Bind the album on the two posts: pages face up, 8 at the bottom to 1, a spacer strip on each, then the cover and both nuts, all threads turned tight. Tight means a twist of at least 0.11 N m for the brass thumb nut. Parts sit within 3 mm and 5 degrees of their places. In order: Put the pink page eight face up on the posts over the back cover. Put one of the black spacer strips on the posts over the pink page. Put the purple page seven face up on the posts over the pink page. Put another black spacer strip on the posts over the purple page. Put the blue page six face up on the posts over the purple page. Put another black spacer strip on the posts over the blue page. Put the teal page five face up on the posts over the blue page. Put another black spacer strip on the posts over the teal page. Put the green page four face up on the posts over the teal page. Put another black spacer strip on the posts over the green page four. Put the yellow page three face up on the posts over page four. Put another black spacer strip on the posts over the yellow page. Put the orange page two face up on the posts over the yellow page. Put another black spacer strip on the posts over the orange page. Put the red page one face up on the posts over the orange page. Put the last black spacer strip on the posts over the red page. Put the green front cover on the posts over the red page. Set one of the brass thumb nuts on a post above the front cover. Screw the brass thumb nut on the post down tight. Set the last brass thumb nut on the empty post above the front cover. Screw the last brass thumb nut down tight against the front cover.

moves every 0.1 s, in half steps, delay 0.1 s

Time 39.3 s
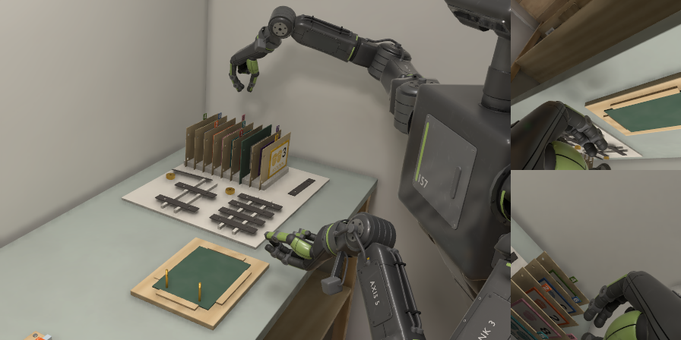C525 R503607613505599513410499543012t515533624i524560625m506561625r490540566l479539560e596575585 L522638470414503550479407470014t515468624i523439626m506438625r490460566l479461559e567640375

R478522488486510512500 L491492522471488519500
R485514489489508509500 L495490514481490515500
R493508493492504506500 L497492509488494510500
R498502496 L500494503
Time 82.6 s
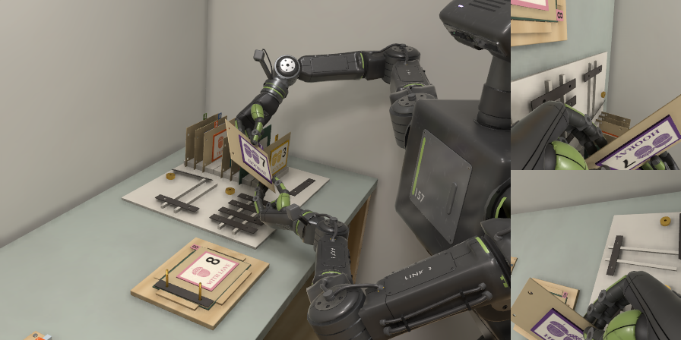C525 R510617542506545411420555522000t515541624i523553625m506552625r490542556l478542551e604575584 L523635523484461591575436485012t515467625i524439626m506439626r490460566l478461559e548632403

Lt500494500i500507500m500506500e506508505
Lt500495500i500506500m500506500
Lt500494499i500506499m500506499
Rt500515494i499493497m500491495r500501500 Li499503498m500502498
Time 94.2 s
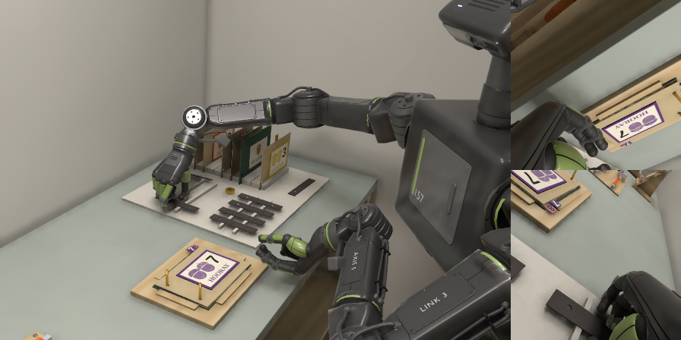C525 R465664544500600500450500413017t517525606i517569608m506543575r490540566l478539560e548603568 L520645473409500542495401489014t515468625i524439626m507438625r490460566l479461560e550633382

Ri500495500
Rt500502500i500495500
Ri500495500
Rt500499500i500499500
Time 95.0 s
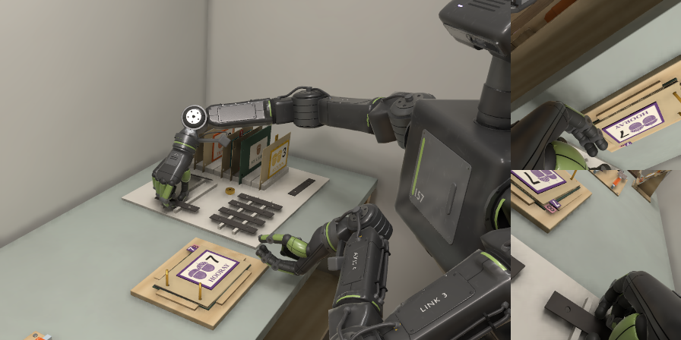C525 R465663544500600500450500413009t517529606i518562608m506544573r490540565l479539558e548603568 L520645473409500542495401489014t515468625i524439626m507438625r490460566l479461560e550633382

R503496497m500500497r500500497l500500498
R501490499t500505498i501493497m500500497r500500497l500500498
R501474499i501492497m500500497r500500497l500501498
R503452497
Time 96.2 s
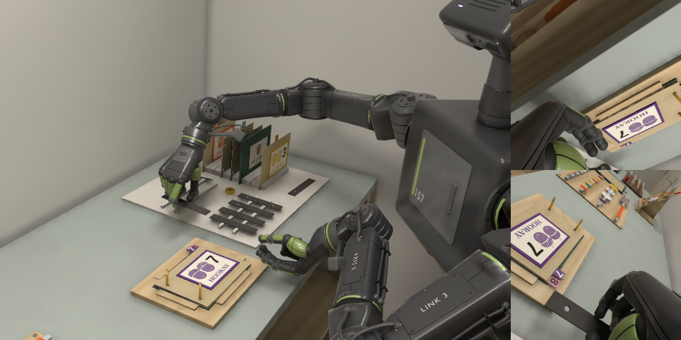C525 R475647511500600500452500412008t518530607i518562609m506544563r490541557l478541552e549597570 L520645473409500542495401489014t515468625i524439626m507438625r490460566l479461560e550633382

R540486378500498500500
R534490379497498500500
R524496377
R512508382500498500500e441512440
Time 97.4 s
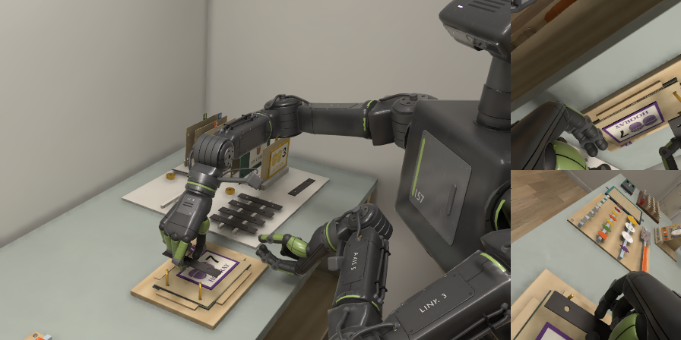C525 R482649462499600499454499411009t518530607i518562609m506545563r490542556l478542551e530603549 L520645473409500542495401489014t515468625i524439626m507438625r490460566l479461560e550633383

hold
R501498499
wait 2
R494504483500502497500
R486508471500502492500
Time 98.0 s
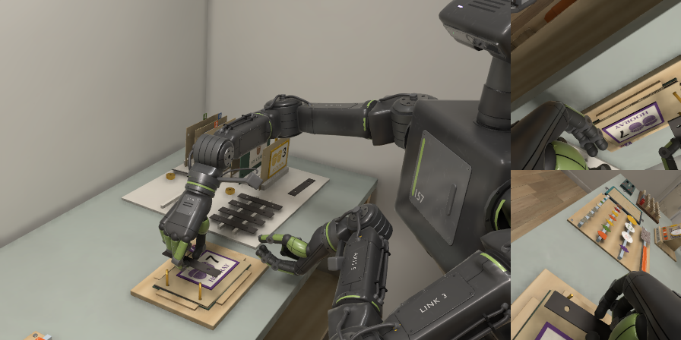C525 R481650461500600499453499412009t518530607i518562609m506545563r490542556l478542551e529603548 L520645473409500542495401489014t515468625i524439626m507438625r490460566l479461560e550633383

R486508471500500492500
R489504476500500494500
R495504487
R501504496
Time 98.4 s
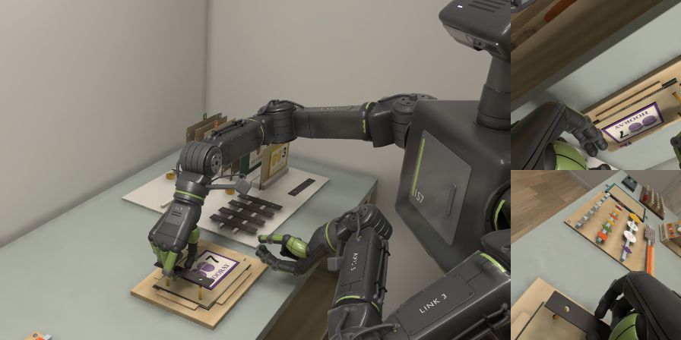C525 R479652456505600499453502412009t518530607i518562609m506545563r490542556l478542551e526605542 L520645473409500542495401489014t515468625i524439626m507438625r490460566l479461560e550633383

R503508500
R503508500
R501510499
R503510497
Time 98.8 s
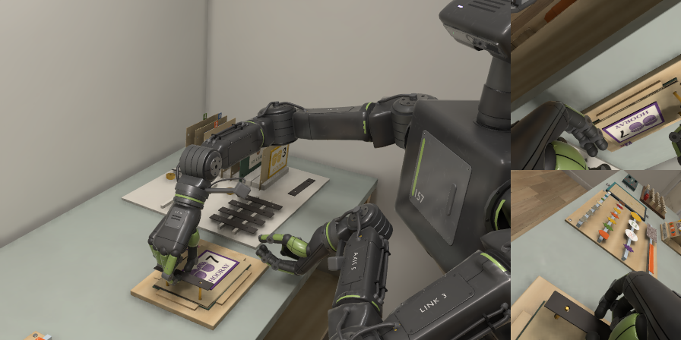C525 R479654456505600499453501412009t518530607i518562609m506545563r490542556l478542551e527606542 L520645473409500542495401489014t515468625i524439626m507438625r490460566l479461560e550633383

R503506497
hold
hold
R503510500499500499500
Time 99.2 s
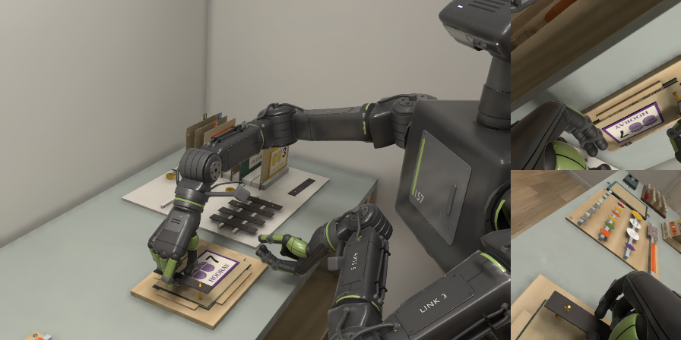C525 R479655456505600499453501412009t518530607i518562609m506545563r490542556l478542551e527606542 L520645473409500542495401489014t515468625i524439626m507438625r490460566l479461560e550633383

R503520500
R501524499
R503522497t499504497i501494497r500501500
Rt500501499i501498499
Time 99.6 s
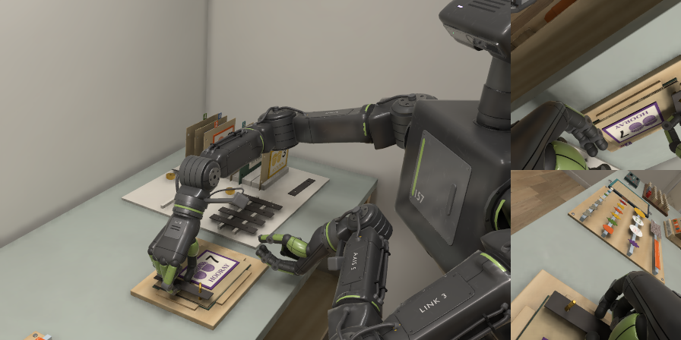C525 R479660456506600498453501412009t518530607i518562609m506545563r490542556l478542551e527609542 L520645473409500542495401489014t515468625i524439626m507438625r490460566l479461560e550633383

Rt500499500i500501500r500499500
Rt500496501i499503500r500499500
R501494499t500494501i499506500
R501480499t499494500i499508500m500499505r500499504l501498502
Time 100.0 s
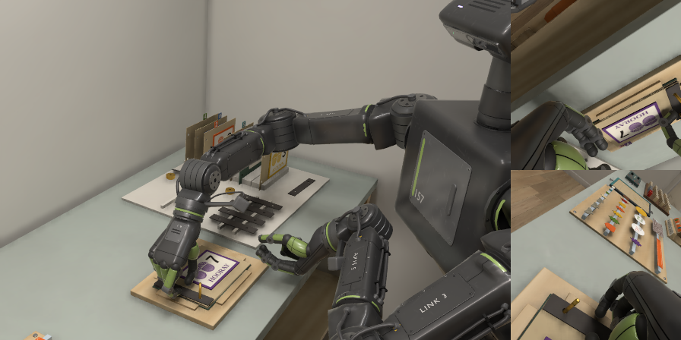C525 R479661456506600498453501412014t518526608i517565609m506545563r490542556l478542551e527609542 L520645473409500542495401489014t515468625i524439626m507438625r490460566l479461560e550633383

R501466499t499497499i499506499m500498507l500499503
R503462500i500503499m500499509r500499507l501498505
R503464500m500500506l500499503
R501476499m500501504r500500504l501498503e496486499
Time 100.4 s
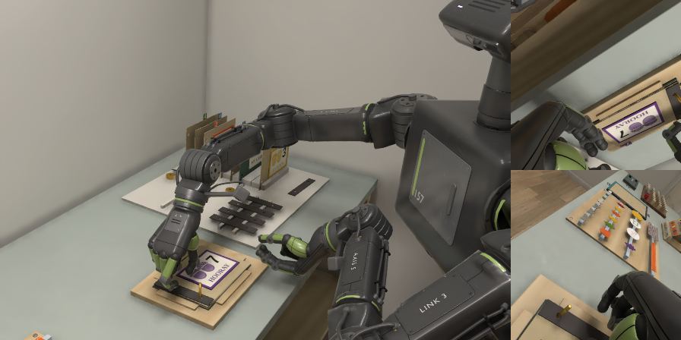C525 R479654456506600498453501412019t517523607i517571608m506543572r490540563l479540556e527606542 L520645473409500542495401489014t515468625i524439626m507438625r490460566l479461560e550633383

Rr500500502l500499503e497488500
Rm500500502r500500502
Rm500500501l500500502
hold
Rt500498504i500503506m500500504
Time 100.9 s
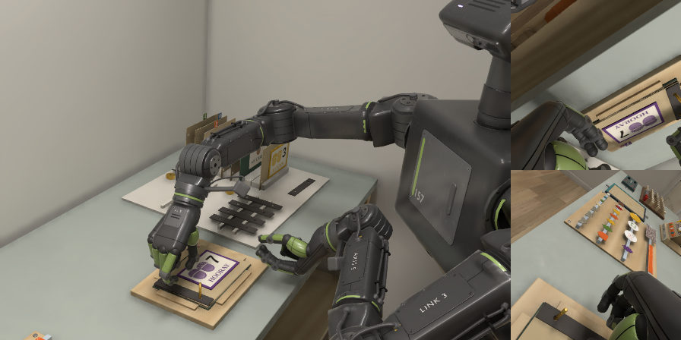C525 R479653456506600498453501412019t517523607i517571608m506543574r490540566l479539559e526604542 L520645473409500542495401489014t515468625i524439626m507438625r490460566l479461560e550633383

Rt501489513i500514515m499505523
Rt502476517i501527516m498528544
Rt498469511i504529508m497552543
Rt498476503i505516502m498553525
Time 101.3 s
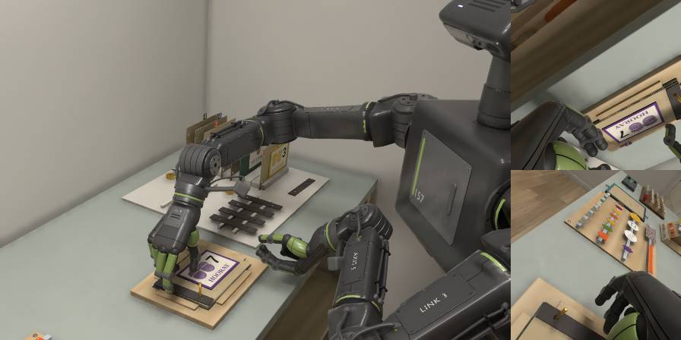C525 R479653456506600498453501412068t518500624i518598625m503569618r490540566l479539559e526604542 L520645473409500542495401489014t515468625i524439626m507438625r490460566l479461560e550633383

Rt497488499i506504500m503537507
Rt499496499i504503500m503517500
hold
Rm501502500
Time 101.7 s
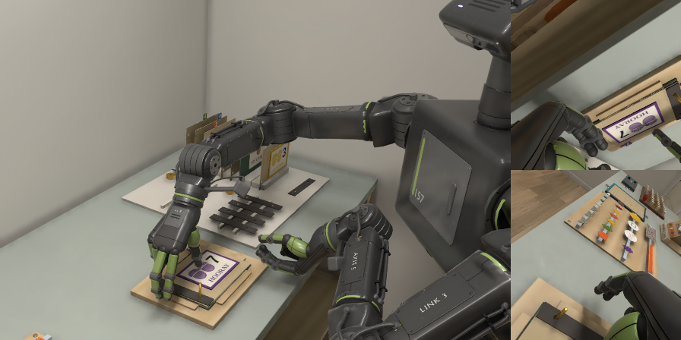C525 R479653456506600498453501412096t515488623i524606624m506606625r490540566l479539559e526604542 L520645473409500542495401489014t515468625i524439626m507438625r490460566l479461560e550633383

hold
R503484503t500515501i500489501m500488500
R503456508t500517501i500488501
R504440534t500515501i500487500m500488500
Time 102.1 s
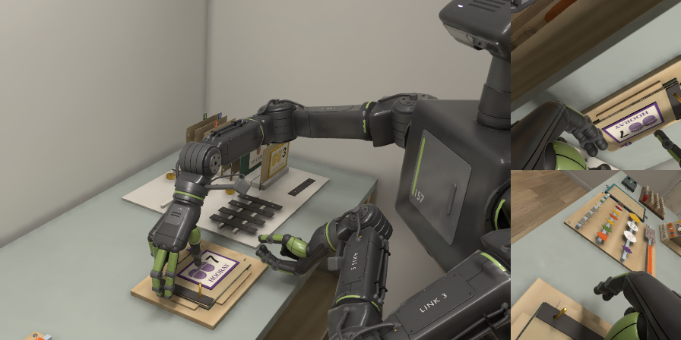C525 R479649457506600498453501412082t515500624i524596626m506597625r490540566l479539559e527603544 L520645473409500542495401489014t515468625i524439626m507438625r490460566l479461560e550633383

R504448575t500513500i500488500m500488500
R504462607t500514500i500487500m500488500 L503498500
R505468617t500513500i500487500m500488500
R505472617t500511500i500488500m500488500
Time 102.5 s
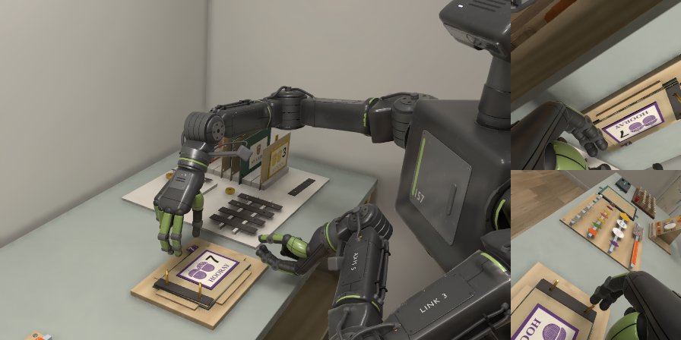C525 R479640478505600498453501412051t515516624i524581625m506583625r490540566l479539559e535599557 L520645473409500542495401489014t515468625i524439626m507438625r490460566l479461560e550633383

R505472614t500509500i500488500m500488500
R505470614t500509500i500488500m500488500e553474552
R504470616501504501500t500509500i500489500m500488500
R505472617501508501500t500501500i500499500m500499500
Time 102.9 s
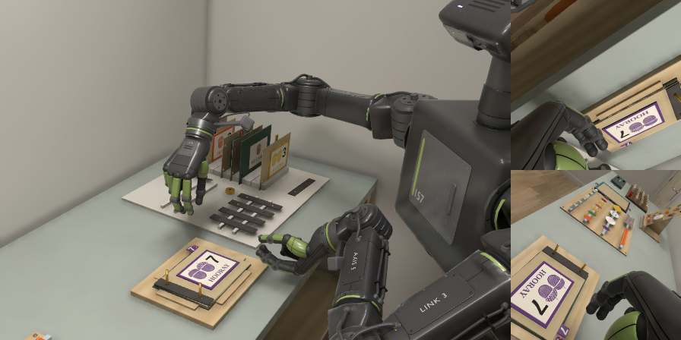C525 R480634504505600498452501412025t515527625i524566625m506568625r490540566l479539559e548594570 L520645473409500542495401489014t515468625i524439626m507438625r490460566l479461560e550633383

R505474617501512499500t500507498i499496499m500497499r500500498l500501499
R505476617501518499500t500500499i500499500m500499500r500500501l500500501
R504478619501524501500t500504499i500496499m500496499r499500500l501500500
R505480620501530501500t501506499i500496499m500495499r500501498l501500498
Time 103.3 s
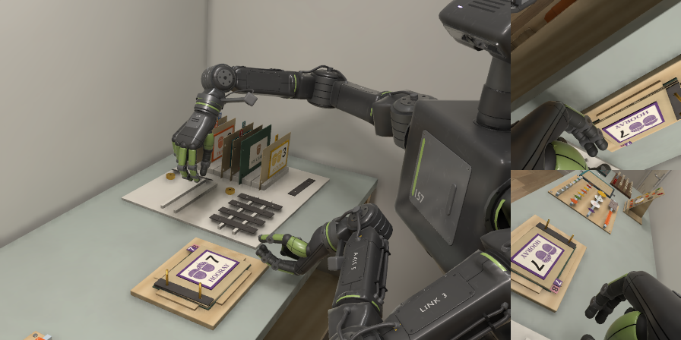C525 R481629530505600498441501419019t515530623i524563625m506565625r490540566l479539559e560591577 L520645473409500542495401489014t515468625i524439626m507438625r490460566l479461560e550633382

R507480619501534501500t501509498i499495499m500495499r500500497
R505482620504540501500t500499501i500500501m500499501r500500501l500500501
R505484620504546501500t499497501i500502501m500501501
R505486617503552503500t499495502
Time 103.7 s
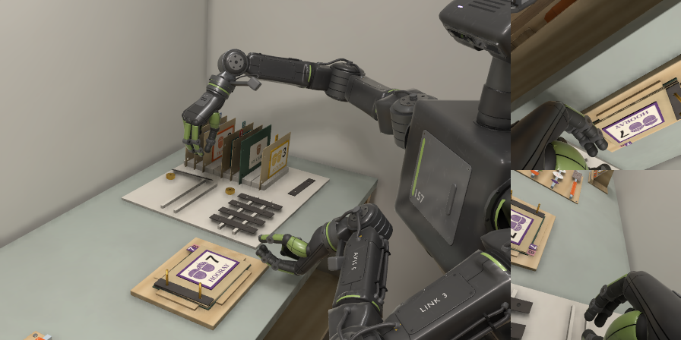C525 R482626557503600498420501440013t516534623i523561625m506562625r490540565l479539559e572587582 L520645473409500542495401489014t515468625i524439626m507438625r490460566l479461560e550633382

R505488617503558503500
R505490614503560503500
R507490610503562503500
R506490607503562503500
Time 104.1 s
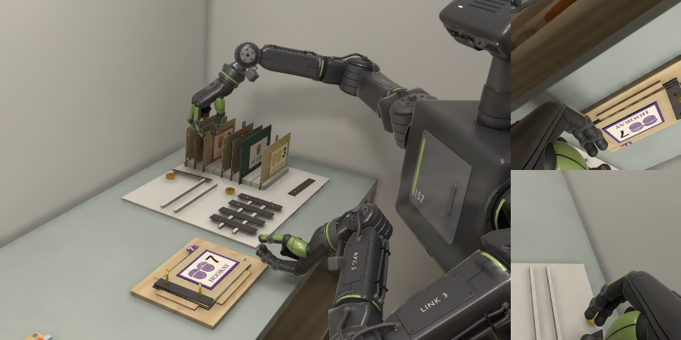C525 R482624582500600498402500481016t515531624i523562625m506562625r490540566l479539560e580584584 L520645473409500542495401489014t515468625i524439626m507438625r490460566l479461560e550633382

R505492609503562503500
R505492606504562501500
R504492605506562503500
R503492593504556504500
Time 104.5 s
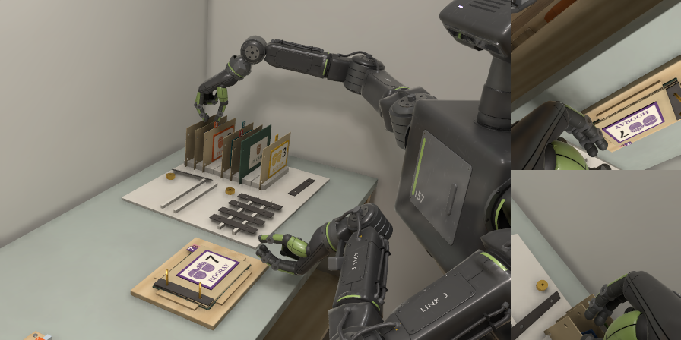C525 R483623606498600500404498528016t515531624i523562625m506562625r490540566l479539560e581584584 L520645473409500542495401489014t515468625i524439626m507438625r490460566l479461560e550633382

R504494575503544503500
R503496549503530500500
R502496521503514500500
R500496503501504501500
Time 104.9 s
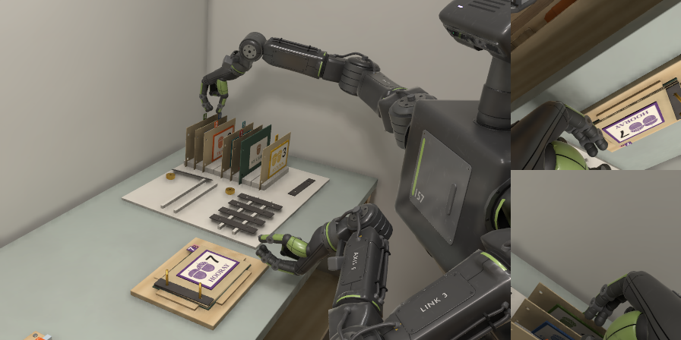C525 R483623618497600502413497550016t515531624i523562625m506562625r490540566l479539560e578585583 L520645473409500542495401489014t515468625i524439626m507438625r490460566l479461560e550633382

hold
R503498497
R503502494503500503500t500503500
R501510493507500512500t501508498i500497499m500497499r500500499l500500499
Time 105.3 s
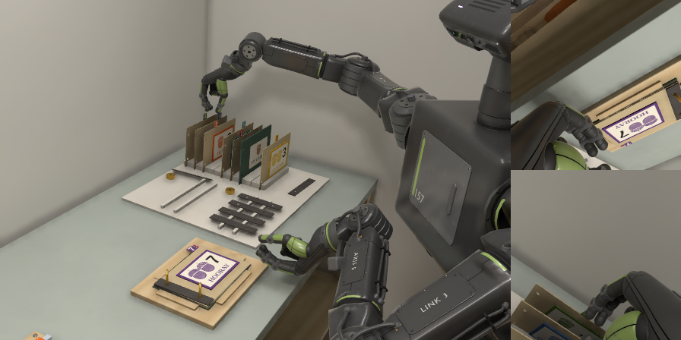C525 R483623618496600503414495550015t515532624i523562625m506562625r490540566l479539560e579584583 L520645473409500542495401489014t515468625i524439626m507438625r490460566l479461560e550633382

R501522490511500518500t500502500i500499500m500499500r500500501l501500500
R502534489509500517500t500507498i500497499m500497499r500500499l500500499
R501538490506500514500t499498501i500499501m500498501r500500501l500500501
R501534496t500502499i500499500m500499500r500500499l499500500
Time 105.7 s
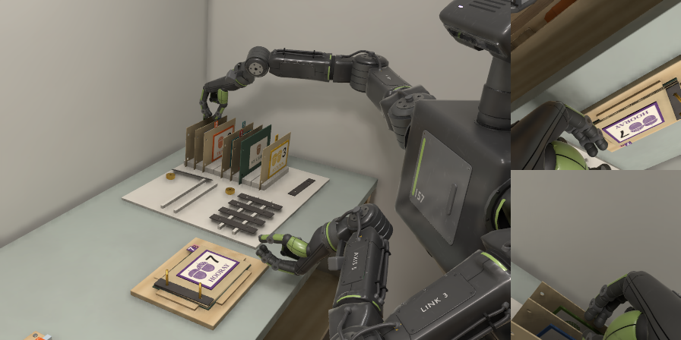C525 R482630617484598509415482549007t515538623i523560625m506559625r490540566l479539559e585582584 L520645473409500542495401489014t515468625i524439626m507438625r490460566l479461560e550633382

R503526497t500499501i500499501m500498501r500500501l500500501
R503512497t500502501i500496500m500495500
R503502497i500496500l501500500
R501498499t500504500i500494500m500495500
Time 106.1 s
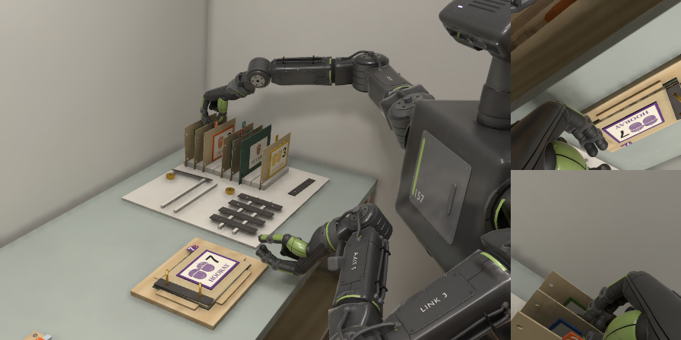C525 R482634617484598509415481549003t515538625i523557625m506555625r490540566l478539560e585581584 L520645473409500542495401489014t515468625i524439626m507438625r490460566l479461560e550633382

Rt500505500i500495500m500495500
Ri500495500
Rt500507497i499498498m500497498r500500499
R503498497t501513494i499496497m499495496r500500497l500500497
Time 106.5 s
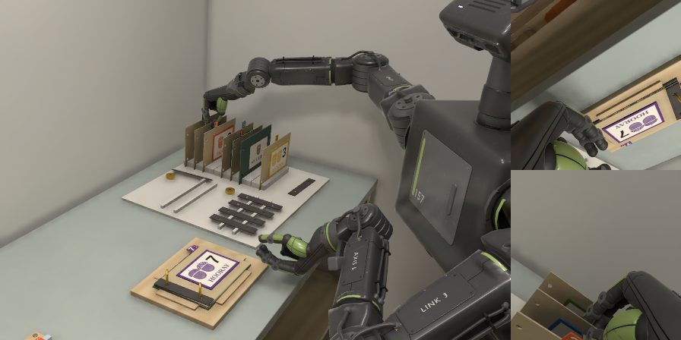C525 R482634617484598509415481549000t515539625i524553626m507553626r490540566l479539560e585582584 L520645473409500542495401489014t515468625i524439626m507438625r490460566l479461560e550633382

R503488497t502518492i498494496m499493495
R503464497r500500497l501500497
R494446483t502515494r500500497l501501497
R476442453r500500497
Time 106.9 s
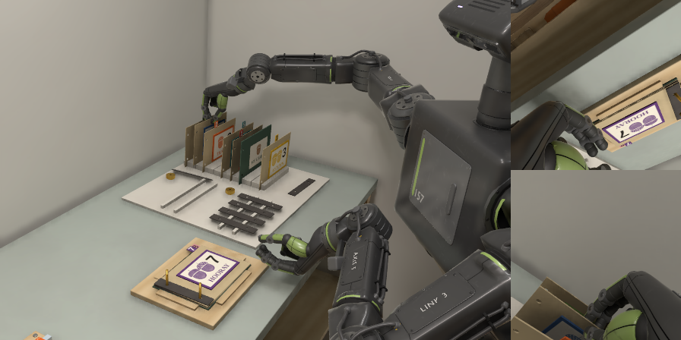C525 R482628616484598509415481549000t515542624i523553625m506553625r490540562l479539556e586581584 L520645473409500542495401489014t515468625i524439626m507438625r490460566l479461560e550633382

R459446424r500500497l500500498
R447456404r500500497l500500498
R443462400
R443464397e430522484
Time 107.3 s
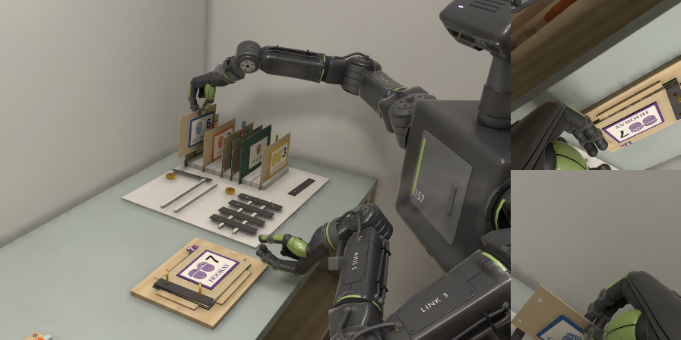C525 R471618597484598509415481549000t515542624i523553625m506553625r490540559l479540553e576586583 L520645473409500542495401489014t515468625i524439626m507438625r490460566l479461560e550633382

R446464397r500501498l500501498e427514478 L503498503499504504500t500502500i500498500m500498500e500498503
R447464396e424510473 L505500513495512517500
R470468401489498498500 L505500524491520530500
R518480413466498493500r500501499l500501499 L505498532489526539500
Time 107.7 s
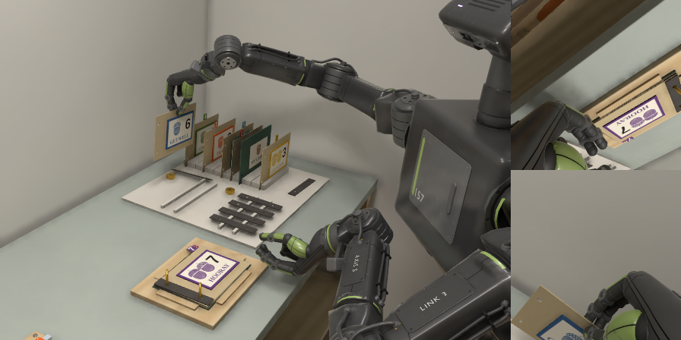C525 R460612575485599506415484550000t515542624i523553625m506553625r490541557l478541551e561588578 L520645476414491549506400493018t515470625i524437626m507437625r490460566l479461560e549632382

R560492433450500489500 L506500538487530546500
R582498448443500488500 L508498541485534549500
R589502452440498488500r499502499 L506498541485534549500
R590506453439498487500 L501498540486534547500
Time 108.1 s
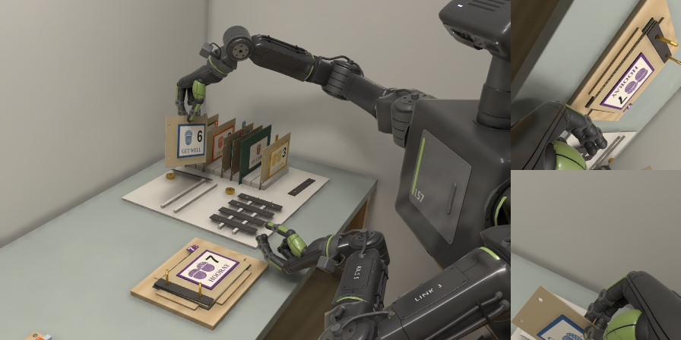C525 R475611561493594467414511550000t515542624i523553625m506553625r490542556l478542551e572586582 L522644486435470570540408497018t515470625i524437626m507437625r490460566l479461560e547628383

R589506452439498487500 L501498540486534547500
R587506450439500487500 L503496538485532549500
R587508450439500487500e584480507 L503494541485532549500e488484516
R585508453442500486500 L502492545487532546500e495496514
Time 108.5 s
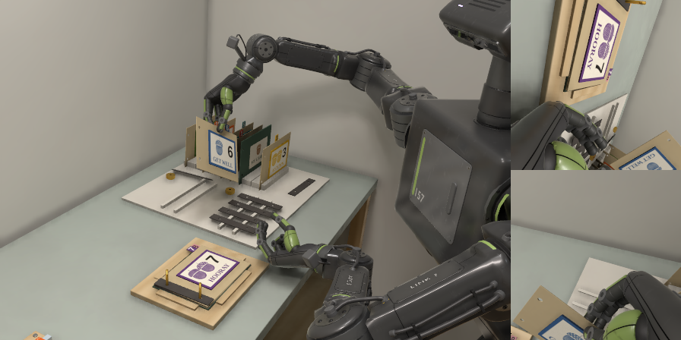C525 R494613548502571430416539538000t515542624i523553625m506553625r490543556l478542551e589581585 L523644496468461586569428493018t515470625i524437626m507437625r490460566l479461560e544624385

R576506459447500489500 L497488550488526536500e494494524
R561504467459500491500 L496482551492514520500
R542502479472500495500 L496480543497504509500
R519500491486500498500 L499488521
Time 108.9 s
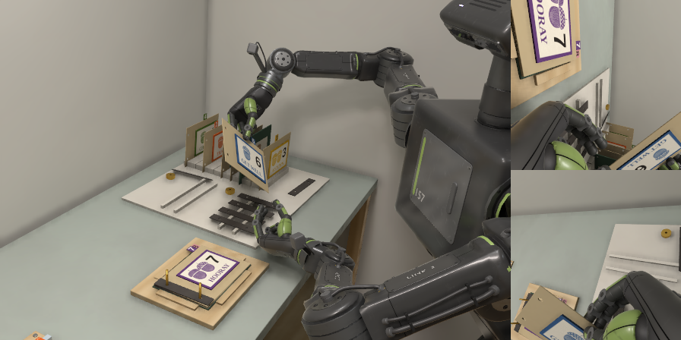C525 R507614541506546412419554523000t515542624i523553625m506553625r490543556l478542551e601579584 L523641507486461591580441487018t515470625i524437626m507437625r490460566l479461560e542623392

hold
hold
hold
hold
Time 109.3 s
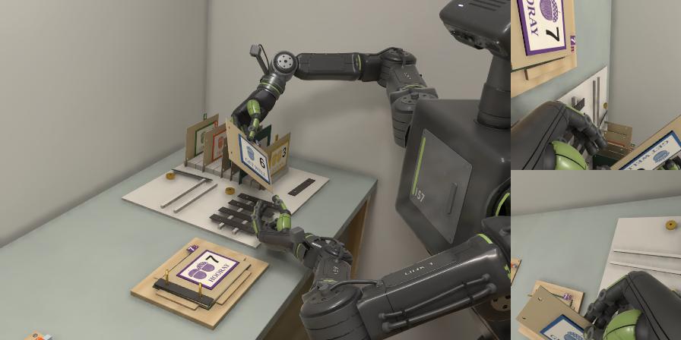C525 R508613540506545411419555522000t515541624i523553625m506553625r490543556l478542551e601579584 L523640508486461591580441487018t515470625i524437626m507437625r490460566l479461560e542623392

L501498499
hold
hold
R503498497 L502494518504504496500e506514514
L503488541507508493500e514528526
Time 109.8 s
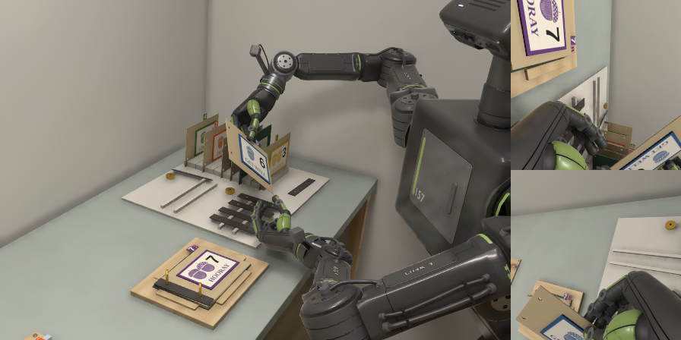C525 R508614540506545411419555522000t515542624i523553625m506553625r490543556l478542551e601579584 L522640508486461591579440487018t515470625i524437626m507437625r490460566l479461560e542624393

R503498500 L500482552505506494500e518534536
L498476552e518530539
L497478541e517526535
L498484528t500494500i500506500m500505500e516520526
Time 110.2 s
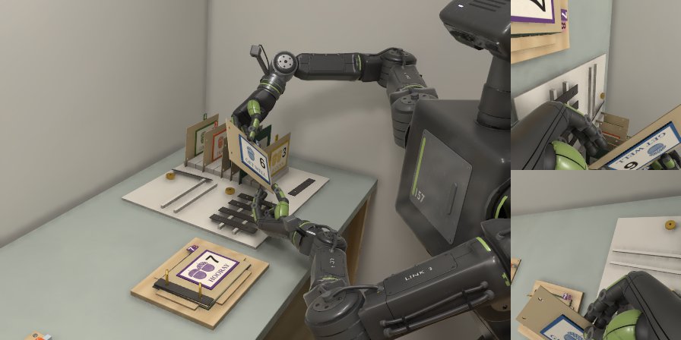C525 R508614541506545411419555522000t515542624i523553625m506553625r490543556l478542551e602579584 L522636520488458590577438482018t515470625i524437626m507437625r490460566l479461560e546630400

L498490514e512516517
L500494506t500494500i500506500m500506500e510512510
Lt500495500i500507500m500506500
L501496499t500495500i500506500m500506500
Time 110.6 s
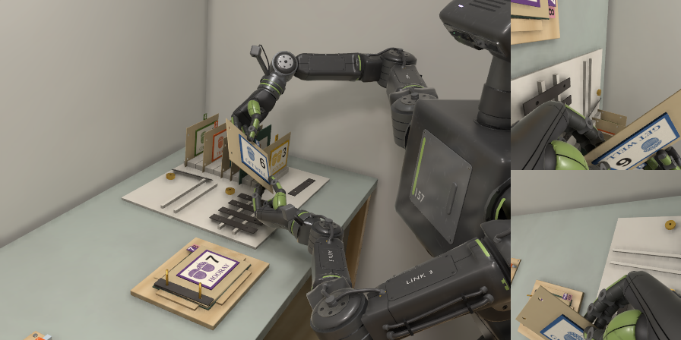C525 R508614541506545411419555522000t515541624i523553625m506553625r490543556l478542551e602578584 L522635523488459590577438482006t515464625i524443626m507442626r490460566l479461560e549633402

Lt500495500i500506499m500506500
Lt500497499i499503499m500501499
Lt501491497i499505498m499502498r500500498l500499499
Lt502486495i498506498m499504497r500500497l501500497
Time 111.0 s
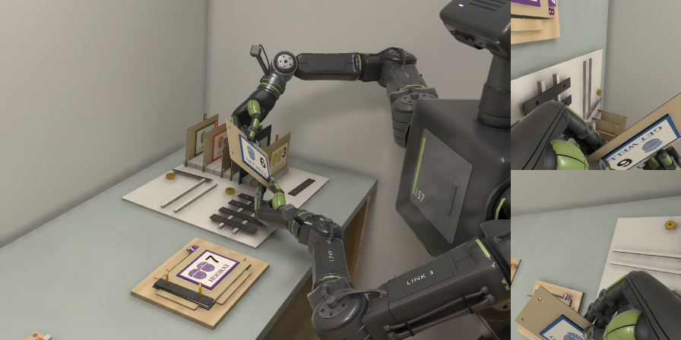C525 R508614541506545411419555522000t515541624i523553625m506553625r490543556l478542551e602578584 L522635523488459590577438482001t515463625i524447626m507446626r490460566l479461560e548633402

Lt502486495i498507497m499506497l501500497
Lt502486495i498509497m500507497r500500497l501500497
Rt501511496i499495498m500494497 Lt501487496r500500497l500500497
R501496499t500504499i500498500m500498499 Lt501489496i498508497m500505498
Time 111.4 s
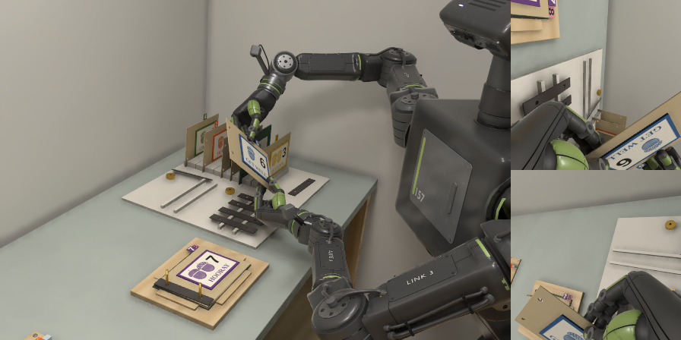C525 R508614541506545411419555522000t515541624i523553625m506553625r490543556l478542551e602579584 L522635523488459590577438482000t515461625i525447626m507447625r491460563l479461556e548633402

R501496501t500499500i500501500m500501500 Lt501489496i498507497m499504498r499500497l500500498
R501496501t500497500i500503500m500503500 Lt501490497i498506498l500499498
R502494507t500495500i500505500m500505500 L503500494501500499500r500499497l500499498
R499484527t500488500i500512500m500512500r500498504l500498504 L502506474503494491500i498506498m500503499l500499498e514520485
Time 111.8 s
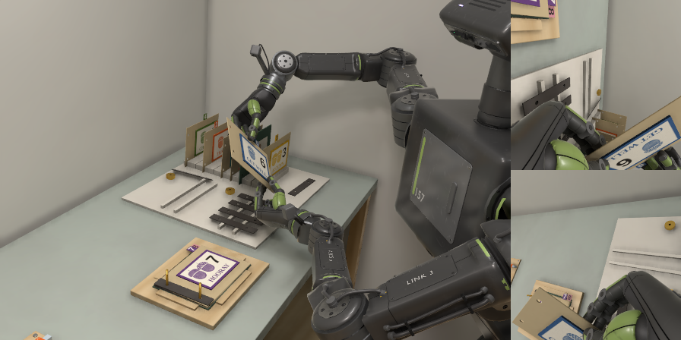C525 R508613541506545411419555522002t515539624i523556625m506555625r490543556l478542551e602579584 L522635523488459590577438482000t515462625i525447626m506447625r490460559l479460553e548633402

R504476548506500500500t500493500i500506500m500506500r500499504l500499503 L500510456504488481500t501490497r500499498e527538471
R532488560523500502500t500485500i500515500m500515500r500498507l501498506 L497506448507480469500t501491497r499499499l500499499e544552476
R563508564540500504500t500479500i500521500m500521500r500499504l501499503 L494500448510470457500i499505498e548550490
R583524561551498504500t500481500r500500503l500500502 L494498448510466452500r500498499e537536502
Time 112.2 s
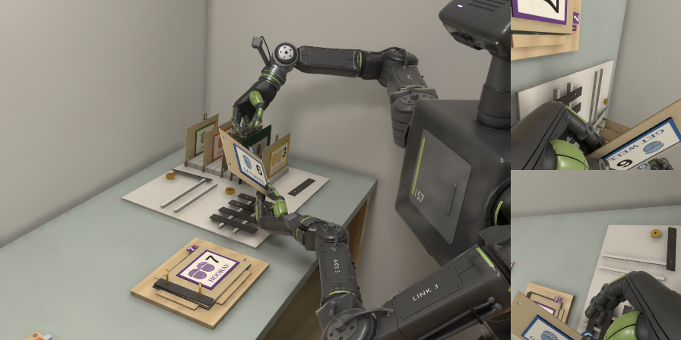C525 R512612553505554416419551528029t515525624i523569625m506569625r490541562l478540556e609576583 L520636514469459586566426488000t515462625i524448626m507446626r490459557l478459552e556642397

R590534556555498502500m500511500r500500502l500500502 L491498448511466450500
R588538552557500504500i500503500r500500502 L487496450511466450500
R588538549557500504500r500500502 L486496451511466450500e492494514
R588538549557498504500r500500502l501500502 L487494452511466450500e465468511
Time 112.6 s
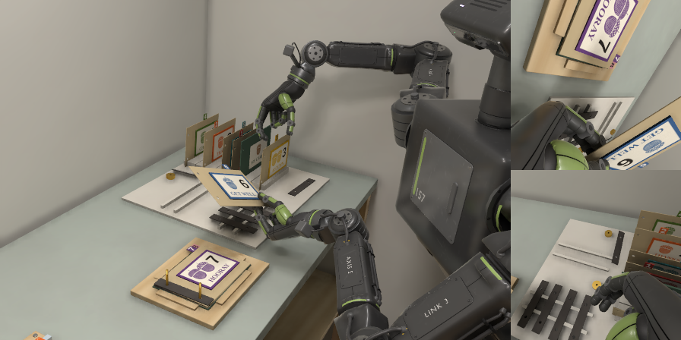C525 R531621566503583445418533546059t515510624i523584625m507584625r490541564l478539558e628569575 L517637502436471571536407495000t515462625i525448626m507446626r490457556l478459551e559645398

R584538548555498502500e582480448 L486494454510466452500e456456509
R558528532540500501500r500499501 L489498465507476466500e470468505
R535518519524500501500 L489502476504486481500e484482499
R522512512516500501500 L491504481502492489500e490490496
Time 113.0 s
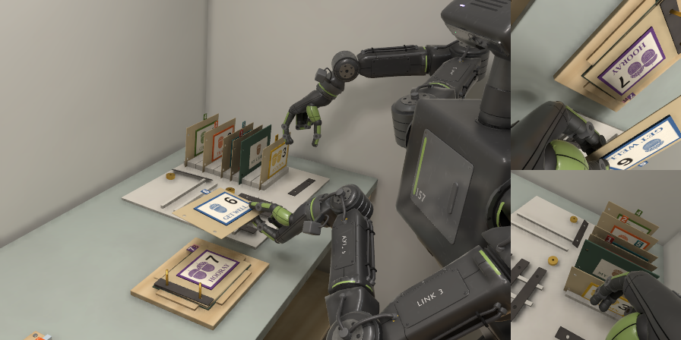C525 R546629577501597476417514554060t515510624i523584625m507584625r490540566l479539560e641566566 L513637493417490555508401494000t515462625i525448626m507446626r490457556l478459551e553638398

R519512512516500501500 L491504483502492489500r500500501l500500501e493492496
R522512512514500500500 L494504483502492489500e493492496
R523512511514500500500e521512487 L494502483504492490500e493490496
R520510508513498501500e529574492 L494504483502494489500e491492495
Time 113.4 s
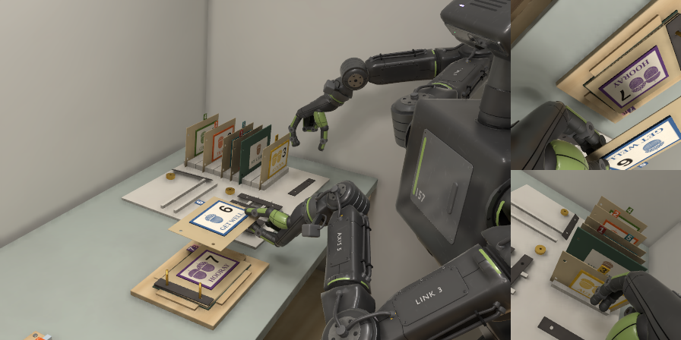C525 R551632580501599487417508555060t515510624i523584625m507584625r490540566l479539560e646567563 L512639490413496550500400492000t515462625i525448626m507446626r490457557l478459552e551637396

R510504504507498501500e524600501 L494502486501496493500e494494497
R503502503503500500500e509562503 L497500492500496497500e497496500
Re500516503
R498498496
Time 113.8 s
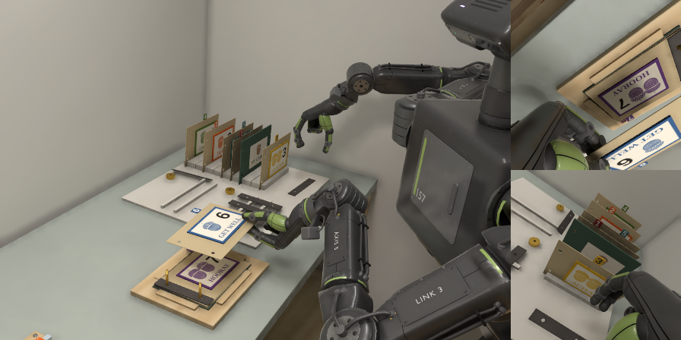C525 R553633582500600492417505555060t515510624i523584625m507584625r490540566l479539560e649580563 L511639488412500547496400491000t515462625i525448626m507446626r490457557l478459552e550636396

hold
hold
hold
R497498497 L496500499
